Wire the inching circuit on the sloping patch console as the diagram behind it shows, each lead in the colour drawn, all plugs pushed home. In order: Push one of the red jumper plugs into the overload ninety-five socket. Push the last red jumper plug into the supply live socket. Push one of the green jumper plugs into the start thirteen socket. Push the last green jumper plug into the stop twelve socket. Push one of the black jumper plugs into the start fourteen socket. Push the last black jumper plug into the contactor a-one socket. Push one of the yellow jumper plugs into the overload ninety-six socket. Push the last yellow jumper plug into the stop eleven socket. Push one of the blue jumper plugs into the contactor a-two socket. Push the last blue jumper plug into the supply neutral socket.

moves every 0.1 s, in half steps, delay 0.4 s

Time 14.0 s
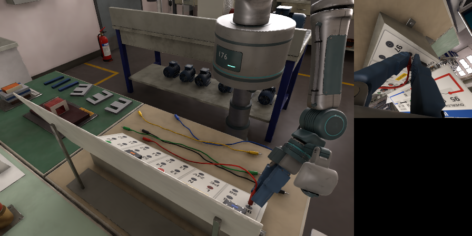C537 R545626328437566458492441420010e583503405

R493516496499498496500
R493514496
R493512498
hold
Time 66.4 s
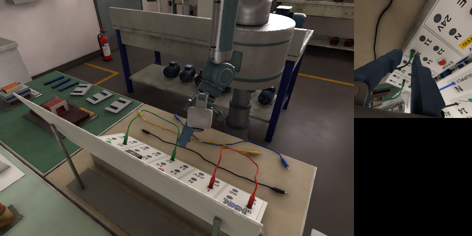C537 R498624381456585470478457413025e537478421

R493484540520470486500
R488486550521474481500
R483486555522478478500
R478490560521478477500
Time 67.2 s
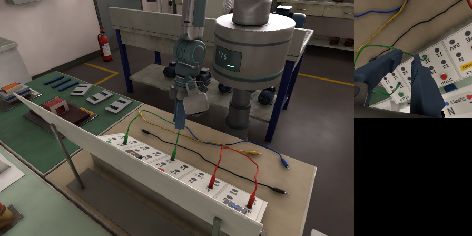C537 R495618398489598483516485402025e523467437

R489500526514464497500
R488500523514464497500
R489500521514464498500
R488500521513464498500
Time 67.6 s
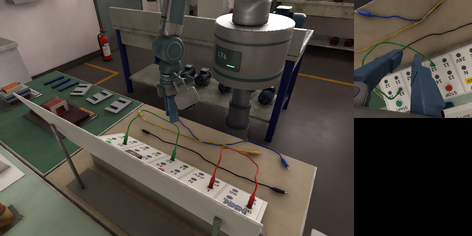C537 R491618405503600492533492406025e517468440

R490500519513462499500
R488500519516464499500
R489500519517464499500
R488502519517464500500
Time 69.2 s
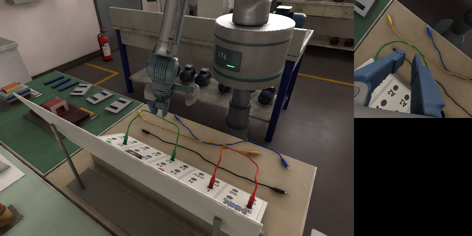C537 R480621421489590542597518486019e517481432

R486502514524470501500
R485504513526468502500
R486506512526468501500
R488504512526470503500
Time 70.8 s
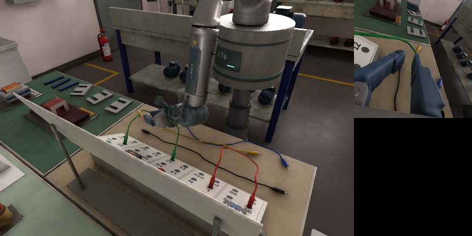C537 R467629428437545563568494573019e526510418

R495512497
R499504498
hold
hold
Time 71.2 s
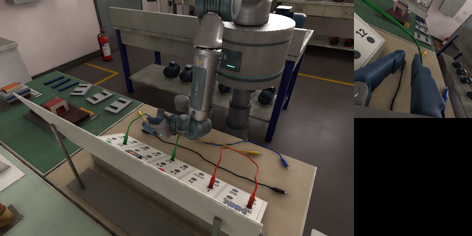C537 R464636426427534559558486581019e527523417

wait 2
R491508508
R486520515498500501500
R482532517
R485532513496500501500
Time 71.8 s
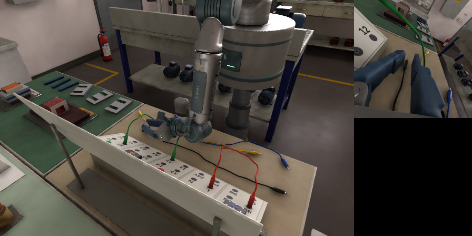C537 R464637425426534558557486581019e528526417

R491528508
R496520505
R501514504
R500510503
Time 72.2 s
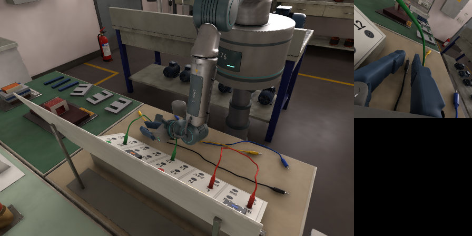C537 R460643428426534558557487581019e525532419

R500506503
R500506503
hold
R501506504
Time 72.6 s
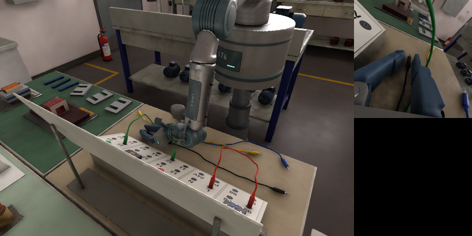C537 R460646428426534557557488581019e525536420

R501506504502500499500
hold
hold
R503506505501500497482
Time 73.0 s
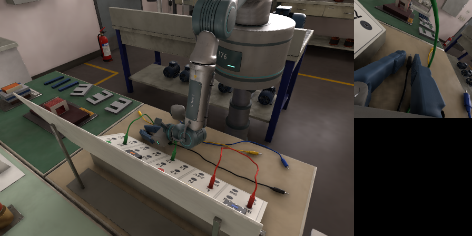C537 R460647428425534557557489581018e525536420

hold
hold
hold
R505504507
hold
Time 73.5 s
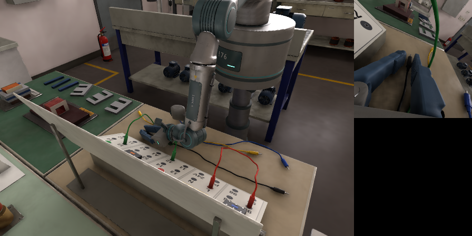C537 R460647428425534557557489581018e525536420

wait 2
R505496507
R506486505501500497500
R518472497499494491500
R529458485492490483500
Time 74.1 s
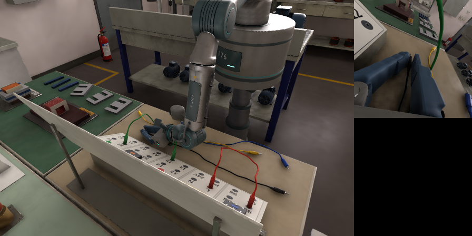C537 R459647428425534557557489581010e525537420

R539446480485488478500
R539438478480488472500
R536436483476492472500
R528436488473496472500
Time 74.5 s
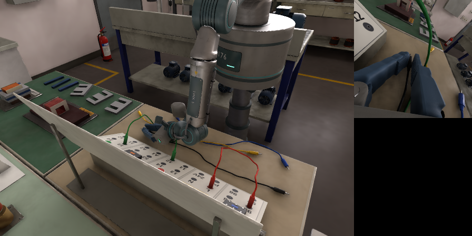C537 R463642426425540553552487584010e526527418

R520440491471500473500
R513440494469504473500
R508444500468506476500
R503446503467508479500
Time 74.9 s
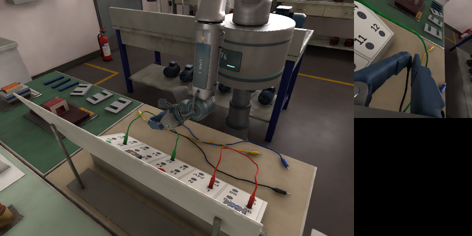C537 R469631423430558541545491589010e527506418

R497448508467510479500
R493450511469510479500
R490456517469512480500
R486460518468514482500
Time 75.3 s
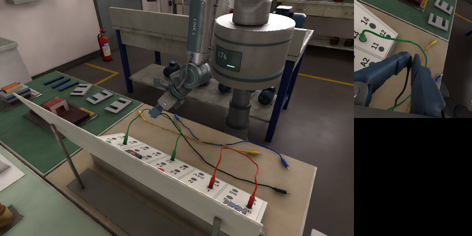C537 R472620421443577527546503589010e525481426

R481464524469516482500
R478470529469518482500
R476476533470520485500
R474480536471520485500
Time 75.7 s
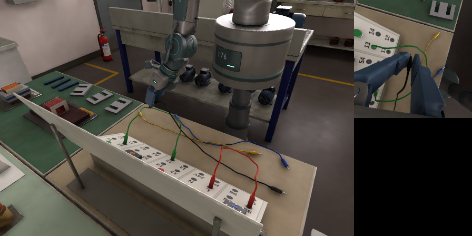C537 R470609424458590509555518581010e520462443

R473484540471522485500
R472488544473524485500
R474492550473524487500
R472494553473524486500
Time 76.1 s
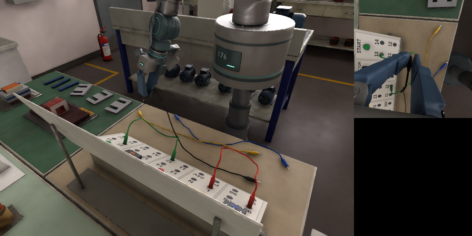C537 R465604429468595495567526570010e515456454

R473494558474524486500
R477496562473526487500
R479496567473526486500
R482496570475524488500
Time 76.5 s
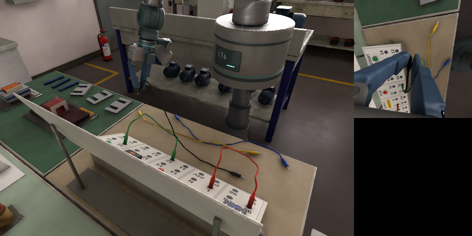C537 R458602438476595481580531551010e508453467

R485496571473524487500
R489496563472522488500
R488496532470514489500
R492496490469504490500
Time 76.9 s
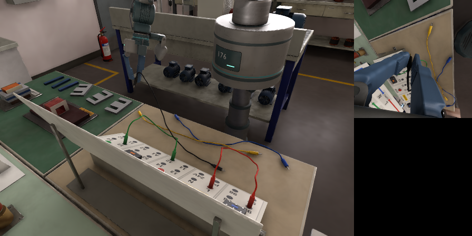C537 R452601452481592466591530529010e501454482

R494498440475492494500
R495498404484482501500
R497502387489478504500
R495506386492478506500
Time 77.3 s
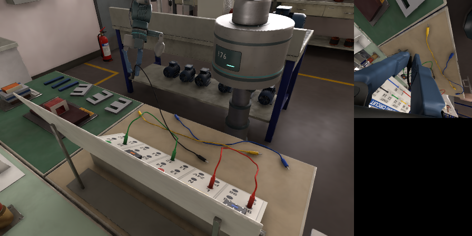C537 R449601462483585450596526511010e496457497

R495512391493480509500
R493516393494480511500
R489528396496482511500
R485542401498484510500
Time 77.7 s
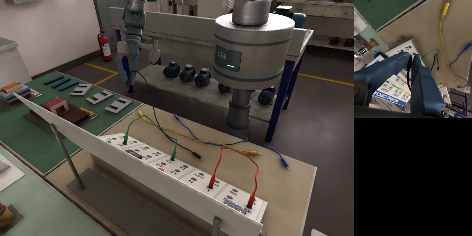C537 R447601442491579439594527521010e492463491

R481560414498486508500
R477572430496490507500
R478566452496494507500
R483550469
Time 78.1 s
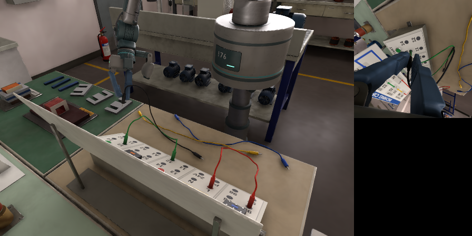C537 R445607419495576435588533533010e491472478

R491530483500500504500
R496516491
hold
R500500500
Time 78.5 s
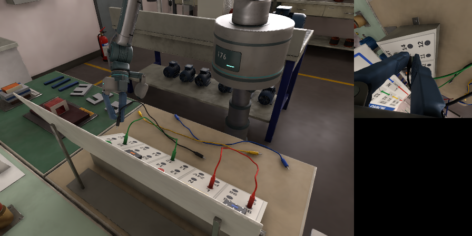C537 R440620406497575434584537538010e487488469

hold
hold
hold
hold
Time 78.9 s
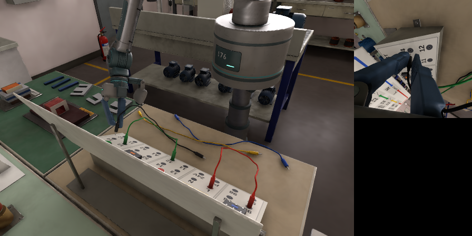C537 R439624404496575434584538538010e486494467

hold
hold
hold
R505496499
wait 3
R499502497497498501500
R498506496496498500500
R498508496
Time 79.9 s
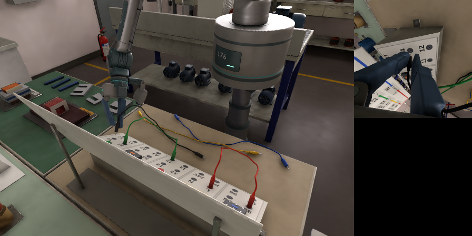C537 R439624404496575434584538538010e486494467

R499506494
R500504496
R502506497
R500506496
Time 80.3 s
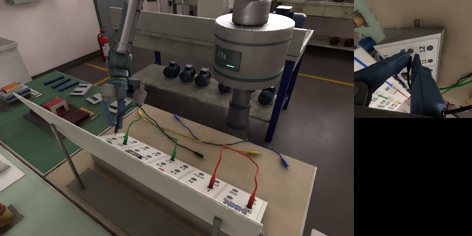C537 R439625403497574433584539539010e486495467

R500506496
R500506496
R500508496
R499510494
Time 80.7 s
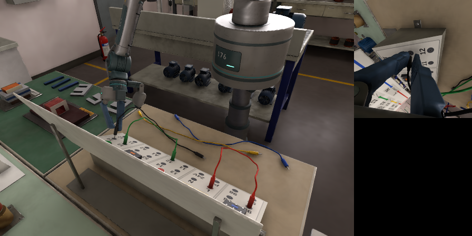C537 R438627402497573432584539538010e485498466

R500510493
R500510493
R498512492504502500500
R500512493
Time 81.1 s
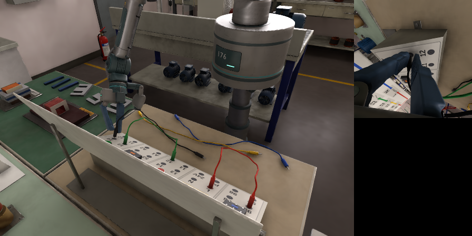C537 R438628402497573432584539538010e485500466

R501510494
R501510494
hold
hold
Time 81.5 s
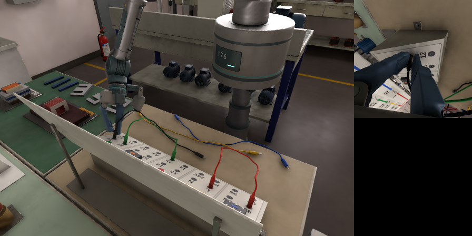C537 R437630401497574432584539538010e485502465

R503506495
R502504497502500501500
R504500498
R504498500500500500500
R504496500
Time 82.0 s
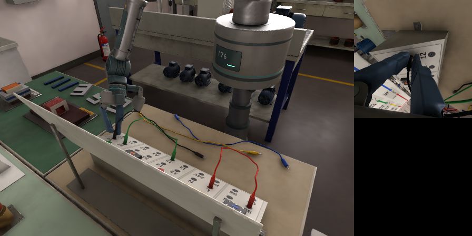C537 R437630401497574433584539538010e485502465

R506494501
hold
hold
hold
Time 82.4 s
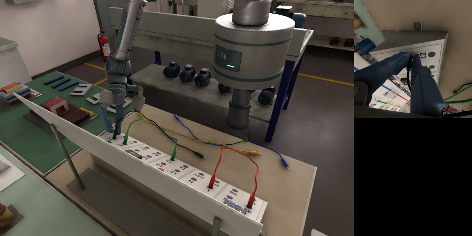C537 R437630401496574432584539538010e485501465

R504496500498498499515
R504498500
hold
hold
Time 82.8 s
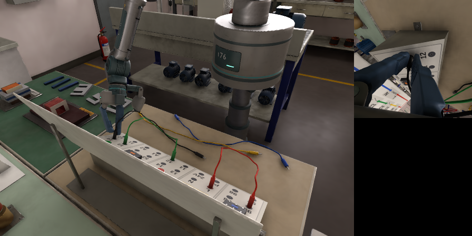C537 R437630401496574433584539538010e485501465

hold
hold
hold
R507482516501508498500
R512466531503516495500
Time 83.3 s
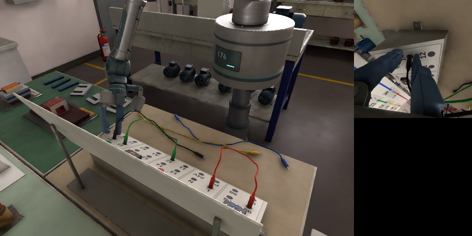C537 R437630401497573432584539538025e485502466

R515458534507526492500
R519466533507534490500
R521472525509536491500
R523478519508536490500
R525482515509536490500
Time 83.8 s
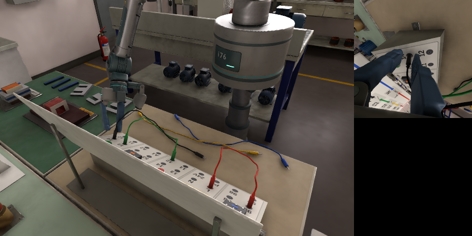C537 R438627404495574433586537534025e485497467

R526486514510536490500
R529486512514536490500
R531486512515534489500
R538488512518532492500
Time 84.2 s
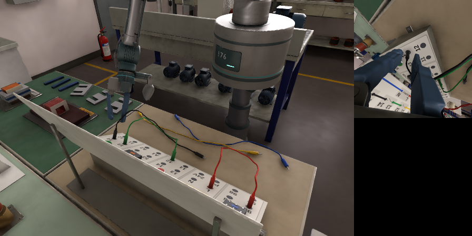C537 R441621410484578440595529512025e489485466

R547488511524528492500
R560490508531514494500
R564492506536502495500
R566496505538492496500
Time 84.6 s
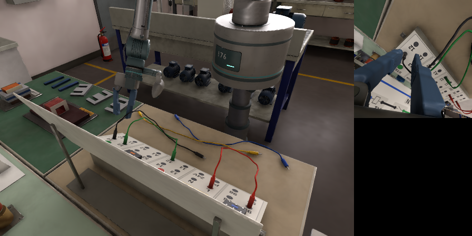C537 R448618413475585454597521486025e497474460

R566498503538490498500
R567502502538496499500
R569504501536504498494
R562504498527516493500
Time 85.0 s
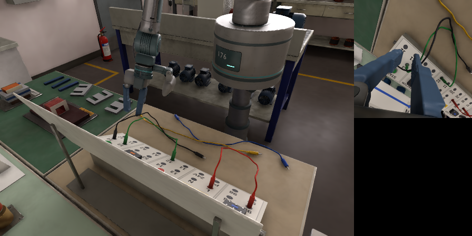C537 R458617414475593474596520481025e504469454

R552504497519528491500
R541504499512534487500
R535504499507536488500
R531502498504536488500
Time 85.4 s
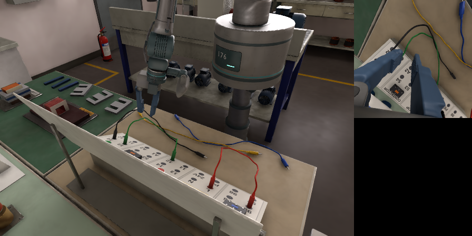C537 R471617414477597499597523489025e514468443

R531504496503536486500
R529504495502536486500
R528504496500536484500
R527502497499536484500
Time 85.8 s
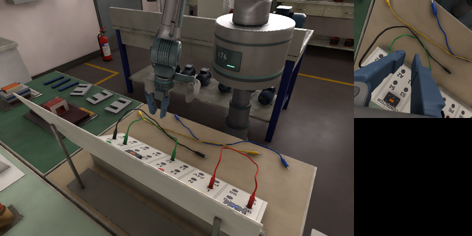C537 R480618413486598513594517470019e518470438

R527502496500536483500
R526504494501536482500
R526504493500534482500
R526504495497534480500
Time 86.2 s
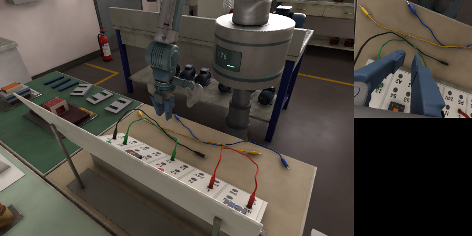C537 R487619412501599517584509446019e517473437

R527504495498534479500
R525504495498532477500
R523504493499532479500
R523504492498532479500
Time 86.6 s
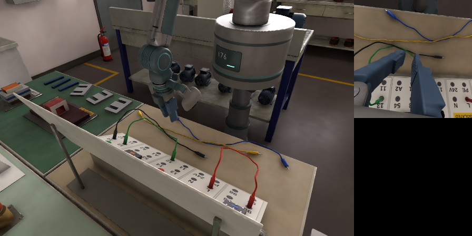C537 R492621410518597515567499426019e514477437

R523504494498532477500
R523504493495532476500
R523504492495532477500
R520504492497532476500
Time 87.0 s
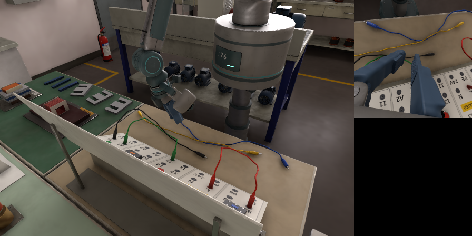C537 R498622408537593506544489411019e509482440

R519506491496530476500
R519506491495530476500
R519506490497530475500
R519506490496530475500
